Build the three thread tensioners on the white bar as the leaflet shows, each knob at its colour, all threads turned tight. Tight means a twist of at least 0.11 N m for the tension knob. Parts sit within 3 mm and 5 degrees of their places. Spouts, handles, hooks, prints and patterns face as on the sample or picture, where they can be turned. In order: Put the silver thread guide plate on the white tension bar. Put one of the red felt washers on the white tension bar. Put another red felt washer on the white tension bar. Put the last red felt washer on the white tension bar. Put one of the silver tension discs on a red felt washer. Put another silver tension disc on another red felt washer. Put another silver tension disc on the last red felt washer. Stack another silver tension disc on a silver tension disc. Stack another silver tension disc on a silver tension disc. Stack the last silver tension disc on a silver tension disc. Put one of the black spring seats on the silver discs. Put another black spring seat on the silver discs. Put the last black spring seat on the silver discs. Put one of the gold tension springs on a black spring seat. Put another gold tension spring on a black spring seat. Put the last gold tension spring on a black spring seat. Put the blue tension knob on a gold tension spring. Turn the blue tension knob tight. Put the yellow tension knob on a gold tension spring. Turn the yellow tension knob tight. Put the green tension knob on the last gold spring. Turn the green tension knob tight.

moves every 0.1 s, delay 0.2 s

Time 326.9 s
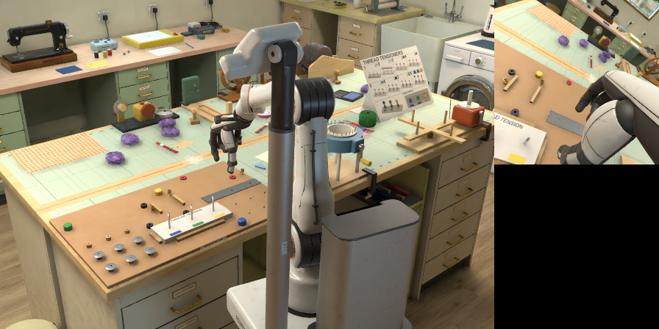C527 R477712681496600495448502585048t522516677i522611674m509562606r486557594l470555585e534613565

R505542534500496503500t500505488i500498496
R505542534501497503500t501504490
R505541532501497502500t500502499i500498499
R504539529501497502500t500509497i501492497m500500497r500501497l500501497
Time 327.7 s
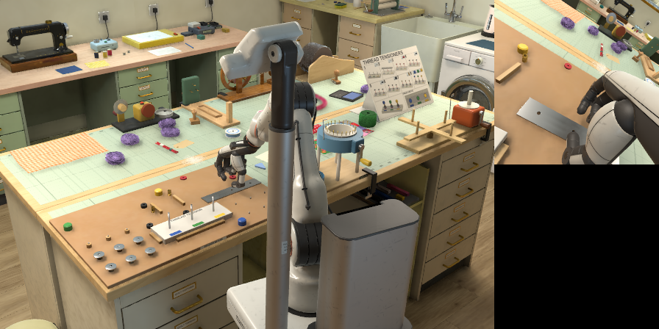C527 R481748709491599491438501579024t523535656i524597656m509562605r486557593l470556584e529629604

hold
hold
hold
hold
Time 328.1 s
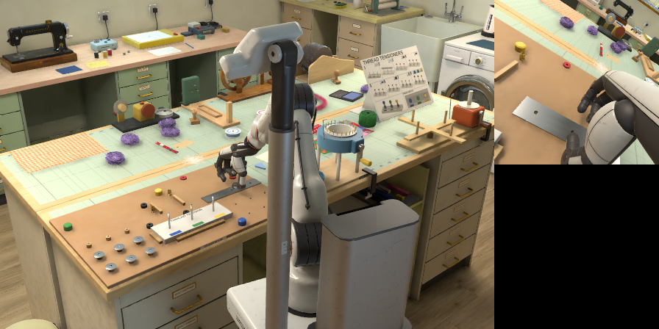C527 R481750710490599492438500579027t523533655i524601657m509562606r486557594l470556585e529630606

hold
R500498498
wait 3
R502503498
R503508497500500499500
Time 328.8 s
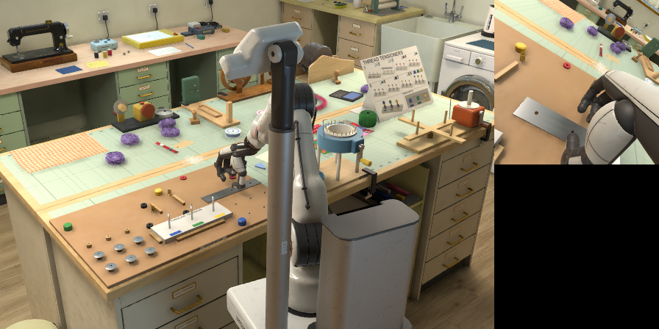C527 R481749710490599492438500579027t523533655i524601657m509562606r486557594l470556585e529630605

R503515497
R501518498
R501515499
R501508499
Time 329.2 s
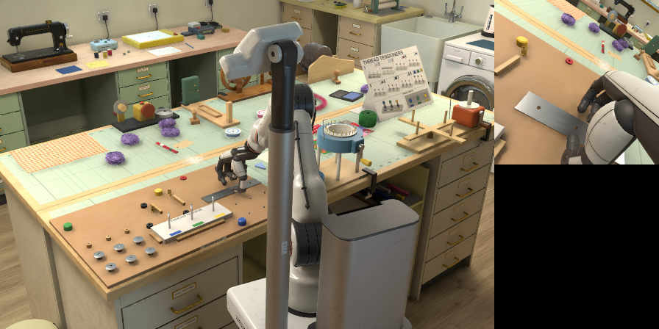C527 R482753709491599492438501579027t523533655i524601657m509562606r486557594l470556585e529631606

hold
Ri499500501
hold
Rt500501501
hold
R501503499
R501501499t500501502
hold
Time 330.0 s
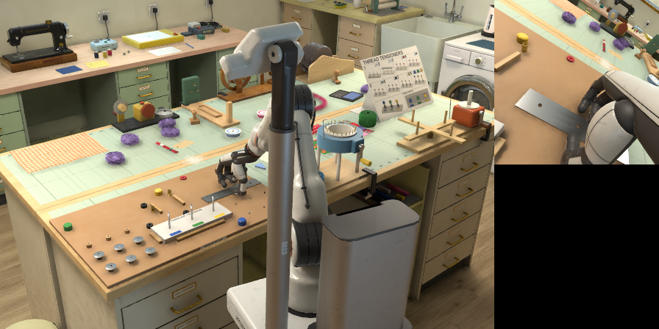C527 R482756709491599492438500579027t523532654i524600656m509562606r486557594l470556585e528632608

R501501499t500501501
Rt500501501i499501501
hold
Rt501505500i500497500
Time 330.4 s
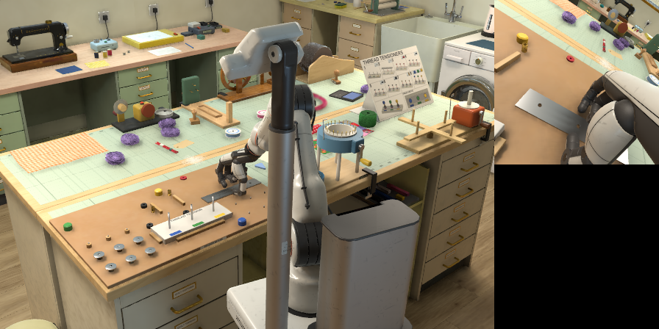C527 R482756709491599492438501579027t523533655i523600656m509562606r486557594l470556585e528632608

Rt501507500i501495500
Rt500501500
Ri501495500
Ri500495500
Rt500501499i500498499m500500499l500500499
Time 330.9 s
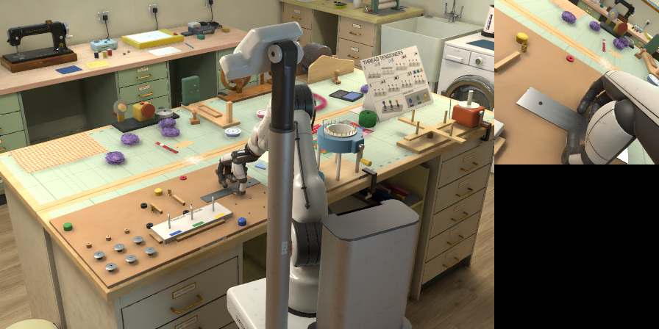C527 R482756709491599492438501579021t524537655i524596656m509562606r486557594l470556585e528632608

Rt500504499i500498499m500500497r500501497l500500497
R501498498t500505499i500497499m500500496r500501496
R501493498m500500496r500501496l501501497
R501481499t501505499i501495499m500500496r500501497l501501497
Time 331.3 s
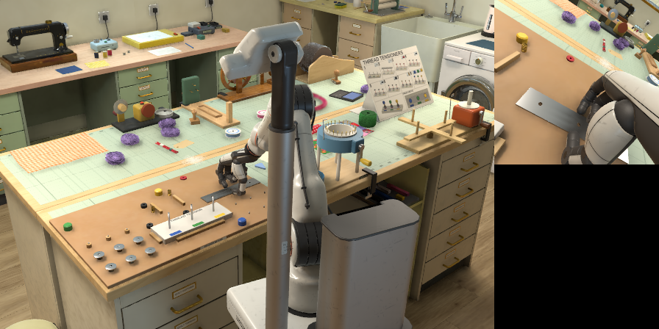C527 R482756709491599492438501579021t524536654i524595656m509562603r486557592l470556583e528632608

R500469498t501506498i501494498m500500496r500501497l500501497
R496462492
R492463485t500507498i501493497m500501497r500501497l500501497
R487469475t500508498i501492497m500501497r500501497
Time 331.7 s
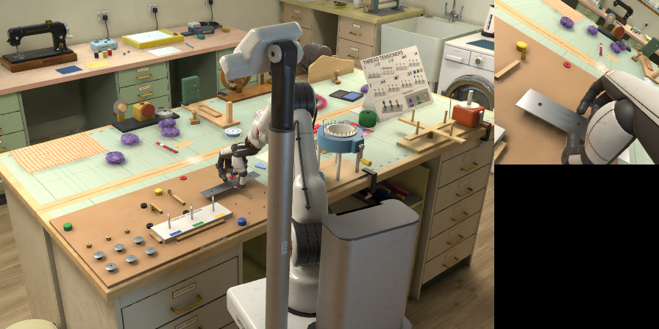C527 R482747708491599492438500579021t524537655i524595657m509562598r486559587l470557579e529629604

R482476465m500501497r500501497l501501498
R478482459t501509497i502491497m500500498l501500498
R477486456t501510497i502490497m500500498r500501498
R477488455
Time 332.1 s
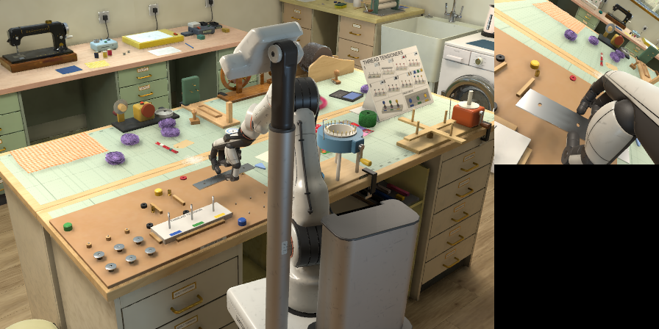C527 R475735697491599493438500579021t524537655i524595657m509563594r486560584l470558576e529622592

R476489454t501512496i501489495m500501498r499501498l500501498
R476490455
R477493456t501513496i502488495m500501498r499501498
R477495455
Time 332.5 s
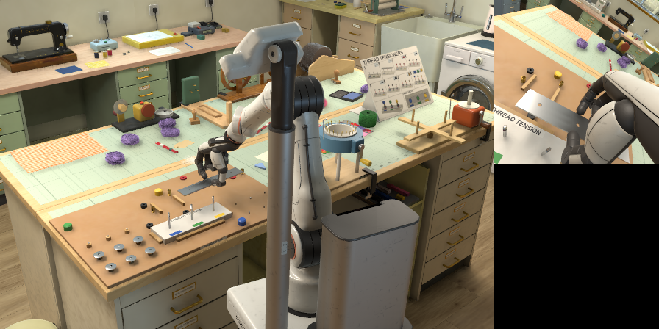C527 R466730680491599493438500579021t524537655i524595657m509563592r486560582l470558575e530616576

R477498456m500500498r500501498l500500499
R481503464
R486509471
R492511482499499501500
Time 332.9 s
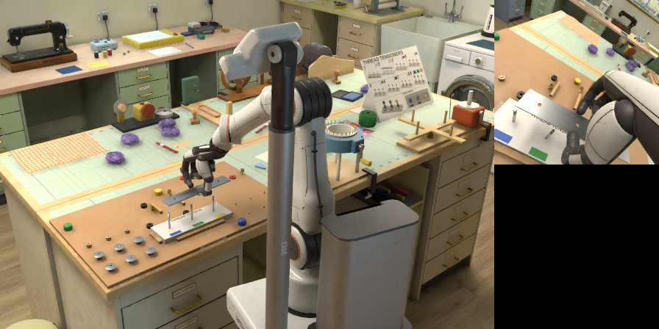C527 R456728661491599493438500579021t524537656i524595657m509564590r485561580l469559573e532613564

R496509491
R499504498
hold
R501499500
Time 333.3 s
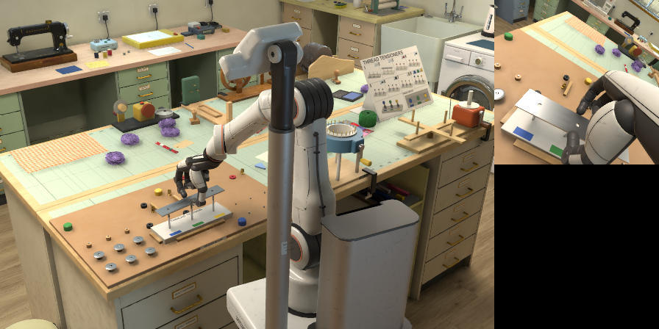C527 R451732652491599493438500578021t524537656i524595657m509564589r486561580l469559573e532613562

hold
hold
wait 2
R502500500
hold
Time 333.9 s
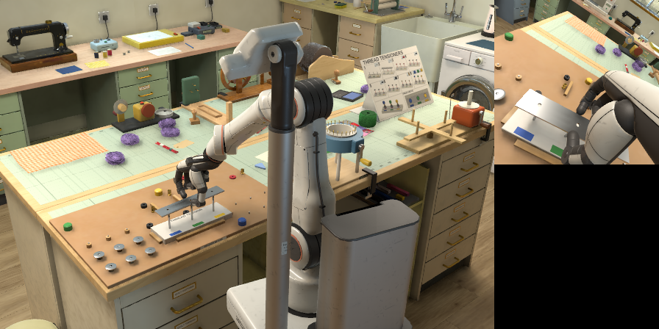C527 R451733652491599492438500578021t524537656i524595657m509564589r486561580l469559573e532613562

R501499500
hold
hold
R501500500
R502501500500500501500
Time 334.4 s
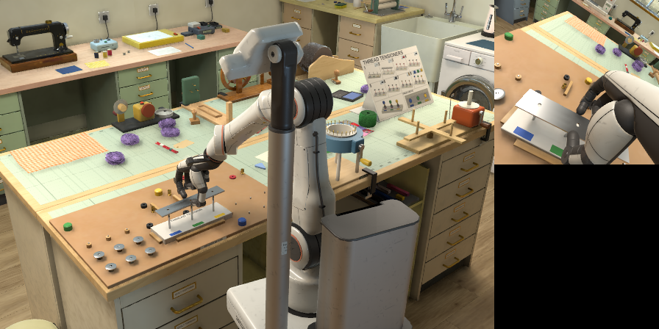C527 R451733652491599492438500578021t524537656i524595657m509564589r486561580l469559573e532613562

R502502500499501502500
R503503499499501502500
R502504499
R502504499500500501500
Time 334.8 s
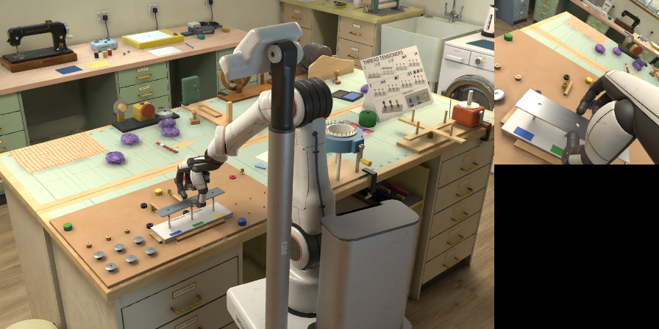C527 R451734652489599491438500579021t524537656i524595657m509564589r486561580l469559573e532613563

R501507499
R501511499
R501518499
R501523500
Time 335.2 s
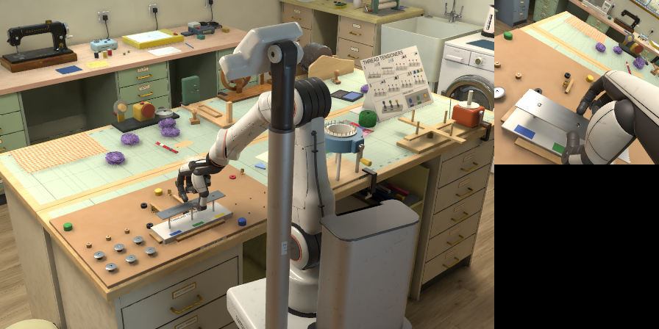C527 R452737652488599491438500579021t524537656i524595657m509564589r486561580l469559573e531613564

R501523500
R501520500
R501514499
R501506499
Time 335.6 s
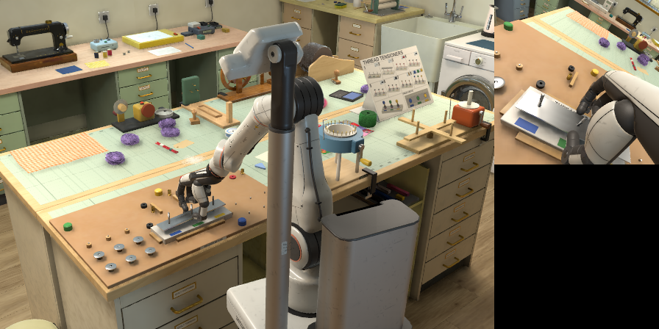C527 R452747652488599491438500579021t524537656i524595657m509564589r486561580l469559573e528615569

R501501499
hold
R501499500
hold
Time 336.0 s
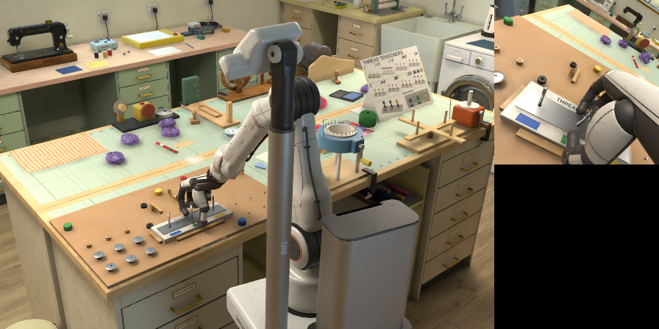C527 R452750652488599491438500579021t524537656i524595657m509564589r486561580l469559573e526615572

Rt501510496i501491496
Rt500503499i500497499
R501497500t500499500i500501500
R501493500t500498500
R501488500t500497500i500503500
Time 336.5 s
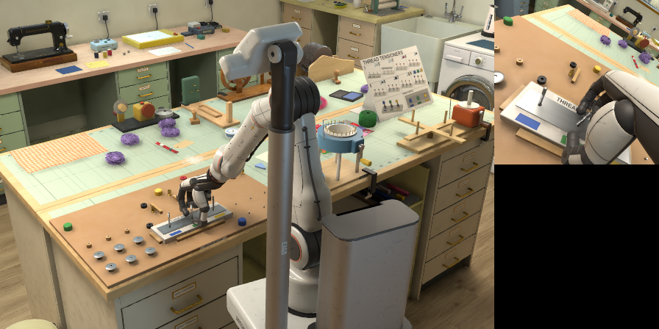C527 R452750652488599491438500579021t524536656i524595657m509564589r486561580l469559573e526615572

R502480503t499496500i499505500m500499502r500499502l500499502
R504473510t499498500m500499508r500500505l500500504
R510470521t500500499i500502499m500498510r500497508l501499504
R514473532500499499500t500501499i500500499m500499510r500499504l502498507
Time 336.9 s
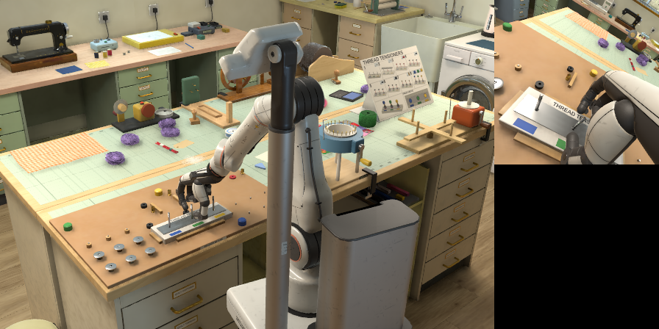C527 R452743653488599492438499579027t524533656i524599657m509563591r486561581l468558574e528615569

R517479541500498499500m500500507r500496506l501498506
R519486546m500500505r500497505l500500504
R521493549500499500500l500500503
R521499550500498499500r500500503
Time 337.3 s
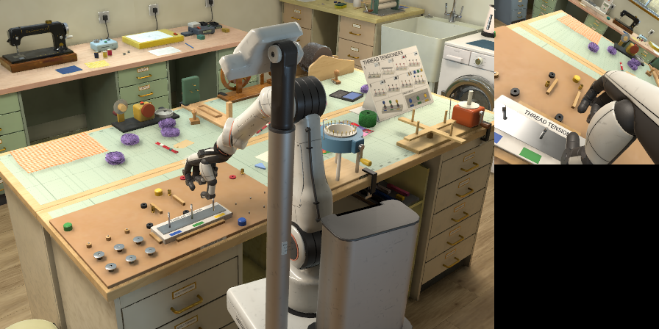C527 R457734665489599491437500578026t524534655i524600656m509562603r486558588l469556581e530615571

R520505549r500501502
R520509549501499500500l501499501
R521510549502499500500
R521510551502499500500
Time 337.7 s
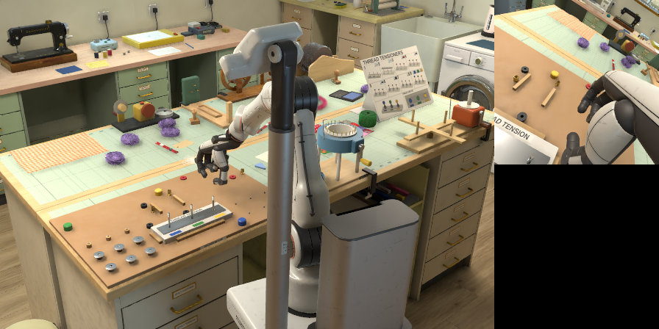C527 R467734690490599489435502576026t523534655i523600656m509562605r486556593l469556584e528619586

R520509550502499500500
R520510548
R520510549502499500500
R519510547
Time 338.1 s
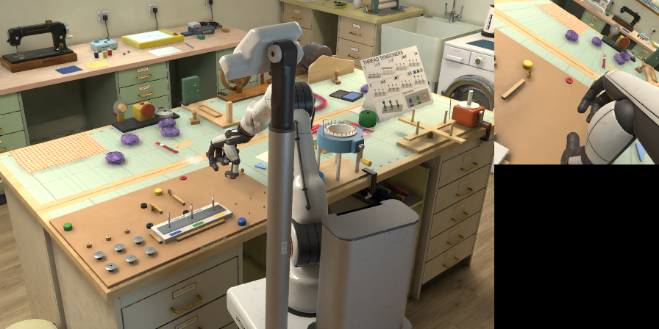C527 R475738709490599490433501575026t523534655i523600656m509562605r486557594l470555584e528629603

R517512542502499499500
R514515533
R507513520
R503509510
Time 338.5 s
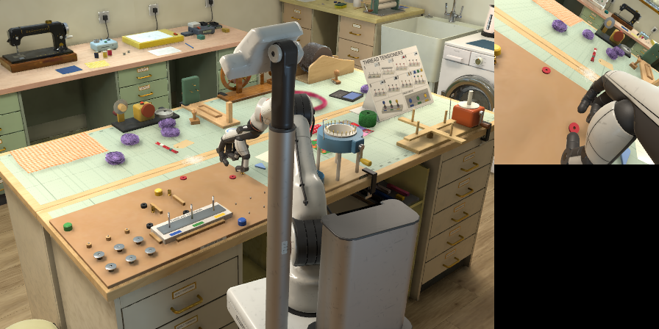C527 R483744730491599490432501573026t523534655i523600656m509562605r486557594l470555584e529642619

R501504503
hold
hold
hold
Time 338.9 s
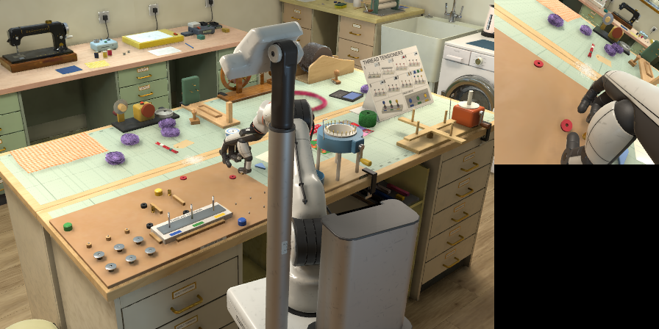C527 R486749736492599491432501573026t523534655i523600656m509562605r486557594l470555584e530648624

hold
hold
R499498499
hold
hold
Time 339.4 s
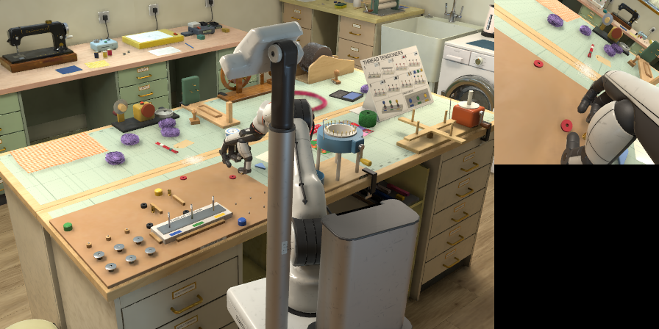C527 R486748736492599492432500573026t523534655i523600656m509562605r486557594l470555584e530648623

hold
R498502497t501506500i501495500
R496506496
R496512496i500495500
R497516497t500502500i500496500
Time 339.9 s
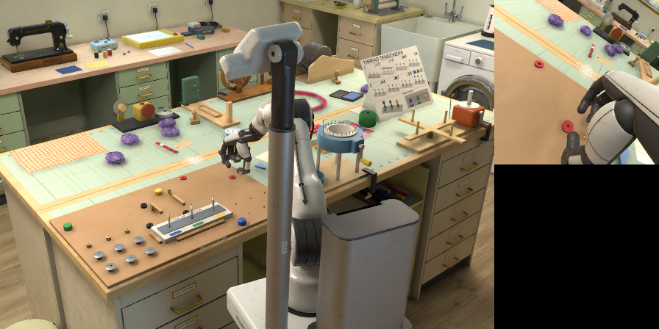C527 R485749735492599492432500573021t524537655i524597656m509562605r486557594l470555584e530648623

R498514498
R499508499t500502500
R500502499t500500499i500498499
Rt500506497i501492497m500500497r500501497l500500497
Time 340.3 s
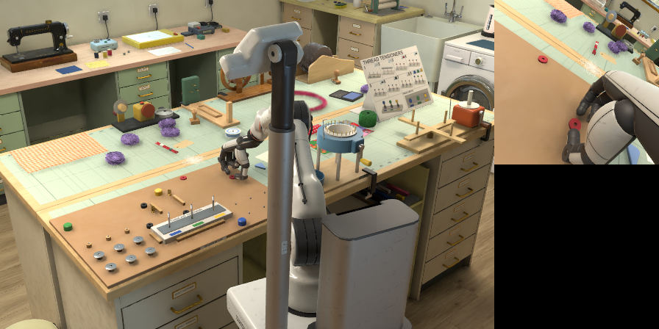C527 R483755735492599492432501573015t524540655i524593656m509561605r486557594l470555584e529649624

Rt500499500i500499500m500500501r500501500l501500500
Rt501505499i501495499m500500499r500500498l500500499
Rt500500502i500500502m500501502r500500502l500500502
Rt500503501i500497501
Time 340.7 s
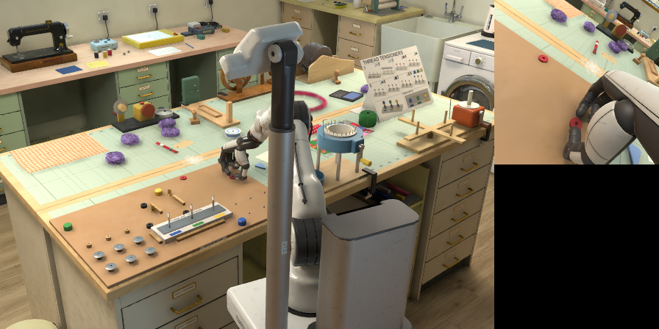C527 R483756734492599492432500573010t524543653i525588655m509561603r486557592l470556583e529649625

Rt500503501i500497501
Rt500504500i500495500m500500501
Rt500504500i501495500
Rt500501499i500498499r500500499l501500499
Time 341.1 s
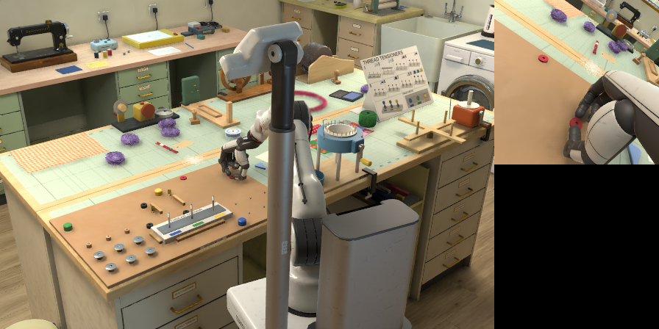C527 R483755734492599492432500573006t525546655i525586657m509562605r486557594l469556585e529649625

Rt501505497i501494497m500500496r500500496l501501497
Rt501509495i501491495l501501496
Rt501510495i502491495m500500495r500500496l501501496
R500495499t501512495i502489495m500500495r500500496l501501496
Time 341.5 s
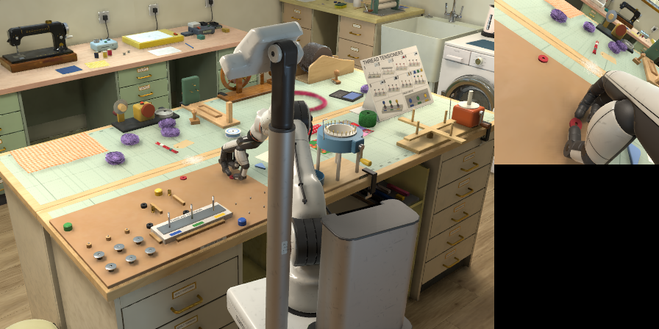C527 R483755734492599492432500573006t525546655i525585657m509562603r486557591l470556583e529649625

R500489498r500500496
R499478494m500500496r500501496l500501497
R498470487m500500496r500501496l500500497
R495468475m500500496r500501496l500501497
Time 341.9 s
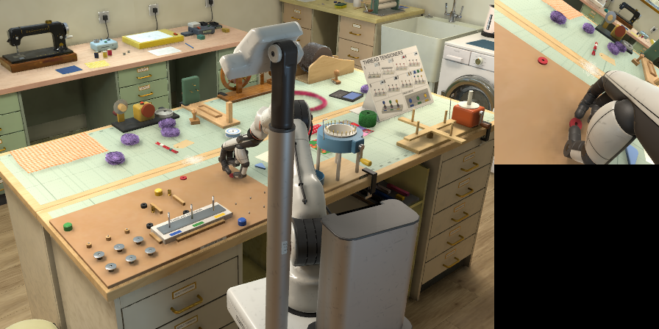C527 R483753734492599492432500573006t524546655i525585657m509562597r486557586l470557578e529648624

R493472462m500500496r499501496l500501497
R490477453m500501496l500501497
R489481448r499502498l500501498
R489485447m500502498
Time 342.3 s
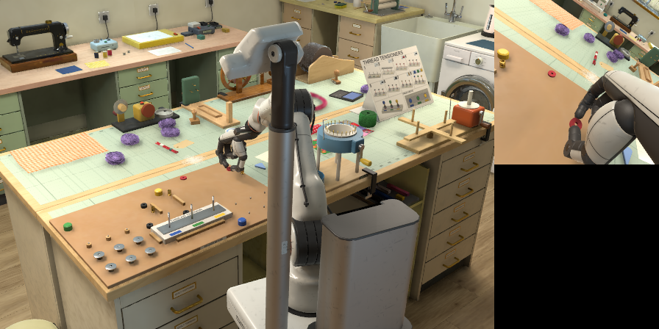C527 R481740722491599493432500574006t524546655i525585657m509562592r486559581l469559574e529637614

R489486445
R490488446498499500500
R489490445
R489492445
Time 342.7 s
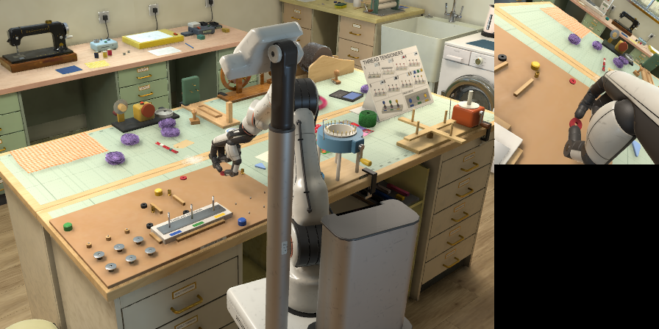C527 R477734702491599493432499574007t524546655i525585657m509564589r485560580l469560572e529624595

R489494445
R490499450
R492504457
R495508473
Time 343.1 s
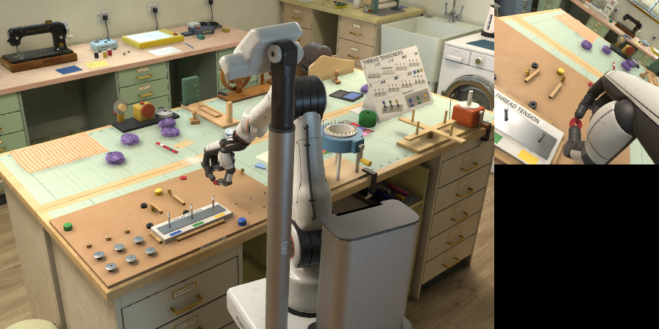C527 R471730676491599493432500573007t524546655i525585657m509564589r485560580l469560572e531616576

R497509486
R499506495
hold
hold
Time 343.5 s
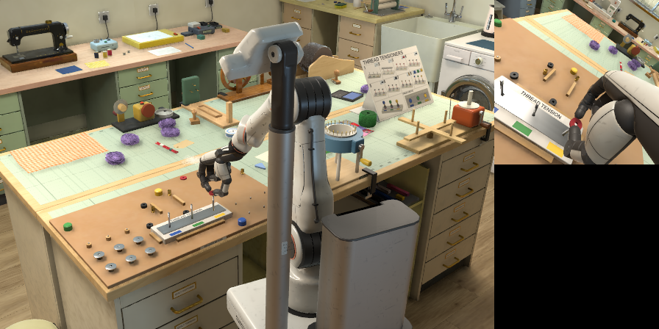C527 R469733666492599492432500573007t524546655i525585657m509564589r485560580l469560572e533614568

hold
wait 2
R501500500
hold
hold
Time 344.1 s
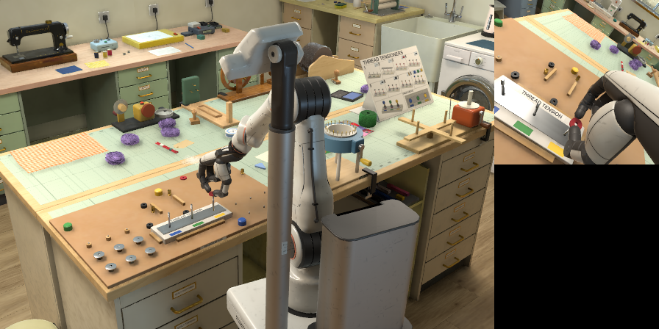C527 R469734666492599491432501573007t524546655i525585657m509564589r485560580l469560572e533614569

hold
R501500499
R501501499
R501502499
R501504499
R501507499
